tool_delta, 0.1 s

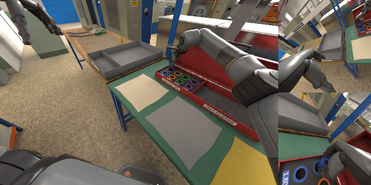R 235 338 610, -1 100 -1, 10 1 99, 27, tips 17 23 123, 25 67 124, 6 68 124, -14 42 56. L -342 95 379, 0 100 0, -25 0 -97, 96, tips 17 13 122, 29 -106 123, 6 -107 125, -18 -107 121. Base. Head 14 46. Camera 417, 0 72 70, 100 0 0

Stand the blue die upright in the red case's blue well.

R500499502500500500485t502522493i499491497m500487495r500500500 L500501500 B500500500
